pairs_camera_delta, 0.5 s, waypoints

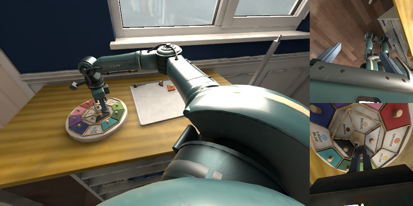R -250 20 586, 0 76 64, -45 -57 68, 9. L -386 132 -122, 0 77 64, 61 -51 60, 110. Base. Head -52 40. Camera 446, 0 -77 -64

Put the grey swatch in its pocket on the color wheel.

R: position x=+0 y=+6 z=+6 grip=+15 | L: position x=+0 y=+0 z=+0 | base forward=+0 left=+0 turn_left=+0.0
